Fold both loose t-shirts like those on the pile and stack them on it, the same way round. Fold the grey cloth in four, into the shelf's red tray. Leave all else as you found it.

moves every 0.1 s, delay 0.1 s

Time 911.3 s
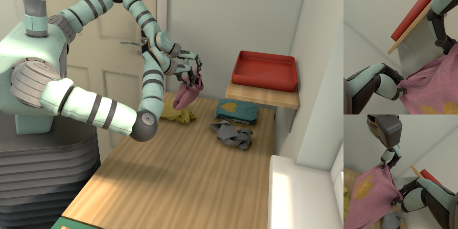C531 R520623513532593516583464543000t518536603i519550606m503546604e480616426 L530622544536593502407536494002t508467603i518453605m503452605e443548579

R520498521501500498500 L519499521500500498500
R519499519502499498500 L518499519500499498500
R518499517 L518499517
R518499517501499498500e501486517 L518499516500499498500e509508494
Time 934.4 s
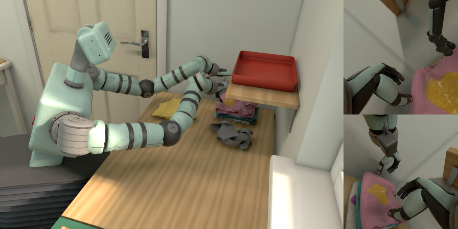C531 R565650538540589522578454542035t513515605i518562605m503562605e499641453 L578650569546589503411546495035t512485605i518438605m503438605e472654567

R488473489 L498472496500500503500
R493485494499500501500 L498485498
R498495498500500501500
hold
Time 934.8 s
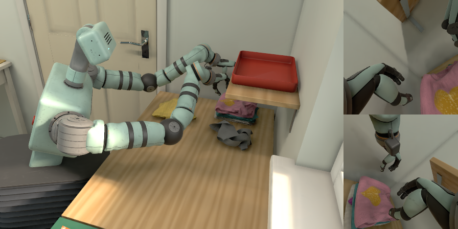C531 R560639534537591520579458543034t513516604i518562605m503562605e500638451 L578639568542591503409542495034t512484605i518438605m503438605e475647566

hold
hold
R485497491499500501500 L488496495
R472496484499500502500e503510484 L478495492500501501500
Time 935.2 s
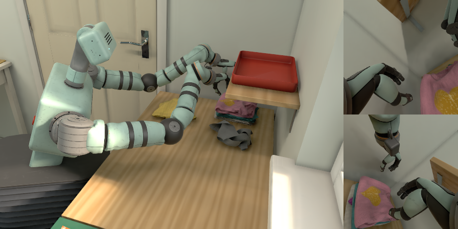C531 R561639534537591520580458543034t513516605i518562605m503562605e500638451 L578639568542591503409542495034t512484605i518438605m503438605e475647566

R468495481499500502500 L475495491500502502500
R468495481498500503500 L476496490500502502500
R469496481498500503500 L476496490500502502500
R469496481499500503500 L476496491500502503500
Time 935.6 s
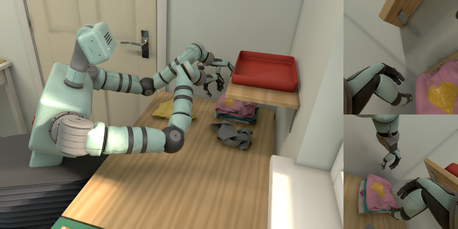C531 R548638527534592519581461544034t513516605i518562605m503562605e501643444 L568638565541591502409541497034t512484605i518438605m503438605e472653567

R468496481498500503500 L476496491500502503500
R470496482498500503500 L477496491
R482497489 L485497494500501501500
R494498496
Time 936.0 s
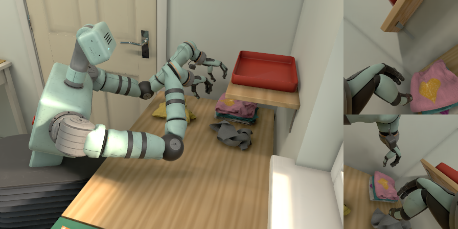C531 R534637519531594517582465545034t513516605i518562605m503562605e501648440 L558637561538592501408538499034t512484605i518438605m503438605e470658567

hold
hold
hold
hold
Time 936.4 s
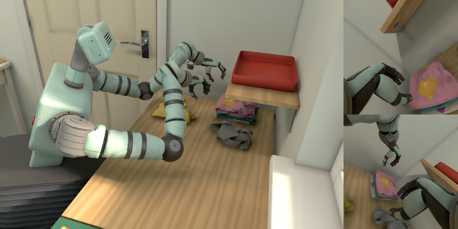C531 R533637518530594517582466545034t513516605i518562605m503562605e501648440 L557637560537593500407537499034t512484605i518438605m503438605e470658567

R498499499 L499499499
R499500499e499497497
Re497495495 L499499499
R498499499e495494495 Le494493499
R498500499e493493494 L498500499e492492499
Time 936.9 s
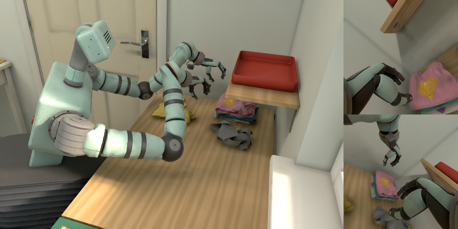C531 R533637518530594516582466545034t513516605i518562605m503562605e500647439 L557637560538593500407538500034t512484605i518438605m503438605e469658567

Re492491493 Le490489499
Re490489492 Le489487498
Re490487492 L499500499e488486498
Re489485492 Le487484498
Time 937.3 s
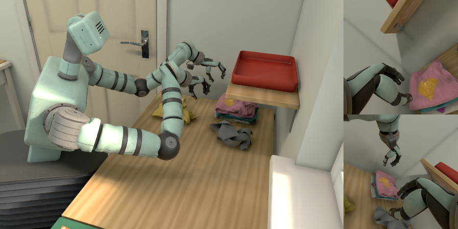C531 R533637518530594516582466545034t513516605i518562605m503562605e497642436 L557637560538593501407538499034t512484605i518438605m503438605e464653567

Re488484492 Le487482497
R499500499e487484493 Le487480497
Re487483494 Le488480497
Re488482494 Le489479496
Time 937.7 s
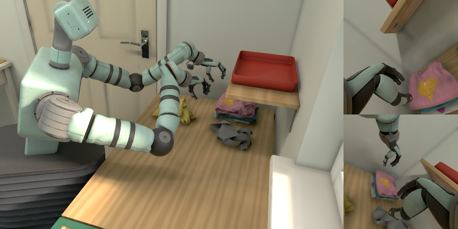C531 R533637518530594516582466545034t513516605i518562605m503562605e492635433 L557637560537593500407537499034t512484605i518438605m503438605e458646566

Re488482495 Le490479496
Re489482496 Le490478496
R499499499e489482497 Le491478496
R499498499e489482498 L498498499e492477496
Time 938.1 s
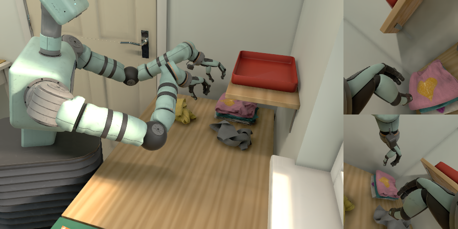C531 R533637518530594516582466545034t513516605i518562605m503562605e486627430 L557637560537593500407537500034t512484605i518438605m503438605e453637564

Re490483499 Le494478496
Re492485499 L499498499e496481496
Re494487500 L499498499e497484496
R499498499e495489501 Le498486497
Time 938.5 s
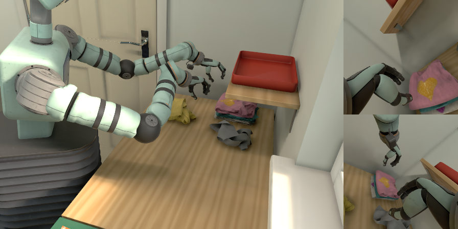C531 R533637518530594516582466545034t513516605i518562605m503562605e482620429 L557637560537593500407537500034t512484605i518438605m503438605e449628563

Re496491501 Le499487497
hold
R499497499 L498496499
Re499497502 Le502495499
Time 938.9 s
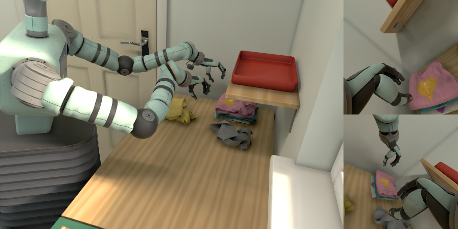C531 R533637518530594516582466545034t513516605i518562605m503562605e480617429 L557637560537593500407537499034t512484605i518438605m503438605e448624562

hold
hold
hold
hold
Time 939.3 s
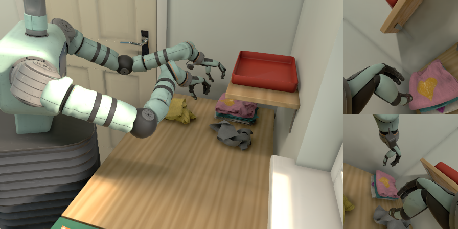C531 R533637518530594516583466545034t513516605i518562605m503562605e480616429 L557637560537593500407537500034t512484605i518438605m503438605e447623562

R490498485499499501500 L488498496501503502500
R480498470499498502500 L477498492501507503500
R477497464499498502500 L473498490501508504500
R477497464499498502500 L472498490501508504500
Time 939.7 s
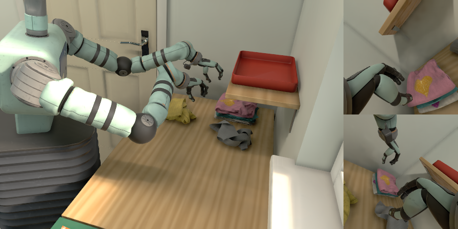C531 R529637512528595516582467547034t513516605i518562605m503562605e479618422 L552637559535594499406535505034t512484605i518438605m503438605e445626563

R478499465499498502500e495503464 L473499491501508504500
R479499466498497502500 L474500491501508504500
R479499466498497502500 L474500491500508504500
R478498465499498502500 L473499491500508504500
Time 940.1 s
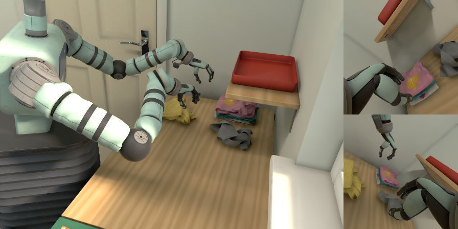C531 R520637496526595516581470550034t513516605i518562605m503562605e476621406 L540638554530596497406530516034t512484605i518438605m503438605e439632566

R477498465498498503500 L473499491501508505500
R478498465498498503500 L473500491501508505500
R478499466498497502500 L473500491501508504500
R478499466498497502500 L473500491500508504500
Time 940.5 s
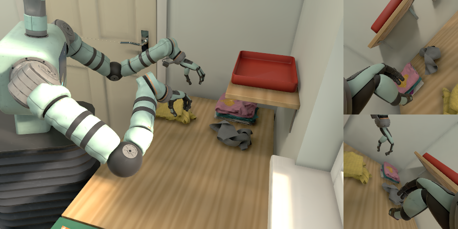C531 R510637481522596515580474553034t513516605i518562605m503562605e471620390 L529638550523597495407523528034t512484605i518438605m503438605e433635569

R478498465499498502500 L473499491500508504500
R478498465499498502500 L473499491501508505500
R478499466498497502500 L473500492501508505500
R479499468498498503500 L476500492500508504500e492503504
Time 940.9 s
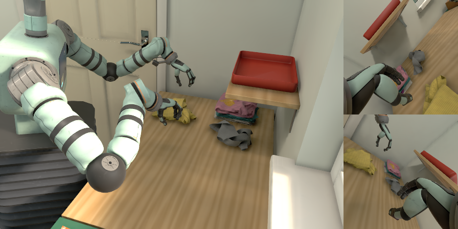C531 R501637466519597514579476557034t513516605i518562605m503562605e462616374 L517639546517598494410517539034t512484605i518438605m503438605e428637573

R487499480499499502500 L485499495500505503500
L494499499
L499499501
L500499501500500500500
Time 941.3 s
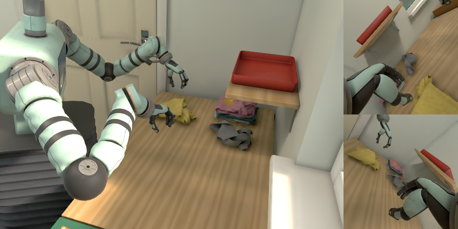C531 R495637457517598513578479559034t513516605i518562605m503562605e456610365 L510639544512599494412514546034t512484605i518438605m503438605e426638574

hold
hold
R498497500
R498498501 L499498501
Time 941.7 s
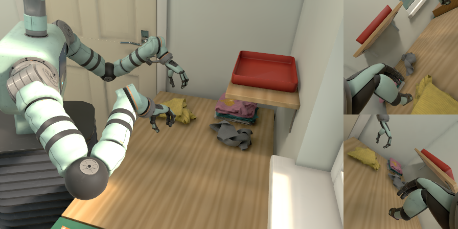C531 R496637457517598513578479559034t513516605i518562605m503562605e456610365 L510640544512599494412514546034t512484605i518438605m503438605e426638574

hold
hold
R499498500
hold
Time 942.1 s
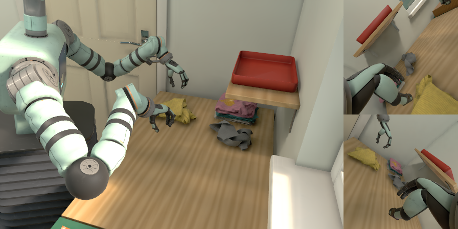C531 R495637457517598513578479559034t513516605i518562605m503562605e456611365 L510640544512599494412514546034t512484605i518438605m503438605e426638574

L493503499500497500500
L481513498500491501500
L472519498501487502500t500499500
L470521498501486502500
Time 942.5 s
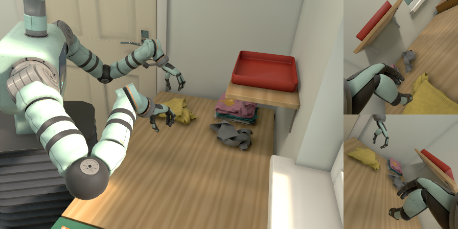C531 R496637457517598513578479559034t513516605i518562605m503562605e456610365 L505644544512599495408513537034t512484605i518438605m503438605e422640574

L471521498500486502500i500501500e472519490
L471521498500486503500e472518488
L471521498501486503500e472516488
L471521498501486503500e471514487
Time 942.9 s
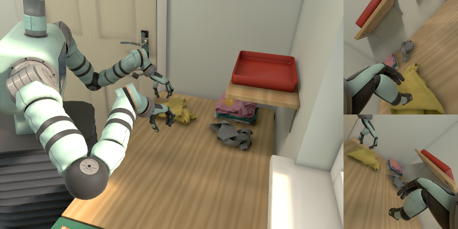C531 R495637457517598513578479559034t513516605i518562605m503562605e456610365 L492654543509600498402509516033t513484605i518438605m503438605e408649570

L477520499501489502500e475511488
L489519499500494501500
L496519500500497502500
L498518500500497502500
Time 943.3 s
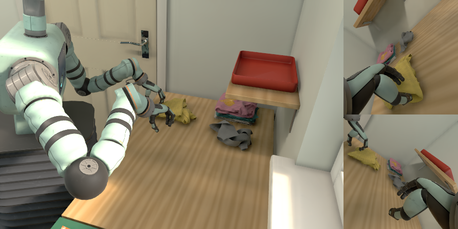C531 R495637457517598513578479559034t513516605i518562605m503562605e456610365 L484663542506600500400506502033t513484605i518439605m503438605e397654565

L498517500500497501500
L498517500500498501500
L498518499500498501500
L497518500500497501500
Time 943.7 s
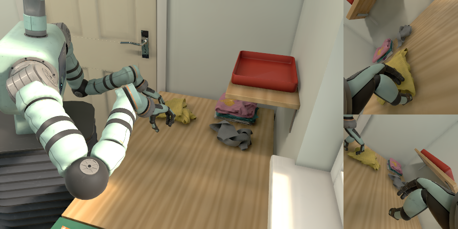C531 R495637457517598513578479559034t513516605i518562605m503562605e456610365 L484672542504600500400504499033t513484605i518439605m503438605e394655564

L498513500
L499505500500499500500
hold
Lm500501501
